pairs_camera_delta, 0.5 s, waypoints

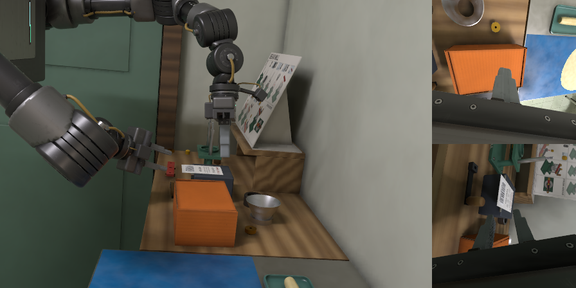R -137 42 1128, 68 28 68, 27 -96 12, 32. L 21 19 976, 1 100 -1, -8 -1 -100, 0. Base. Camera 1259, 9 -97 -23

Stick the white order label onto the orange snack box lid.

R: position x=-12 y=+11 z=+41 rotation rx=+14.9 ry=+10.6 rz=+3.8 | L: position x=+0 y=+1 z=+1 rotation rx=-0.1 ry=-0.1 rz=+0.4 | base forward=+0 left=+0 turn_left=+0.0
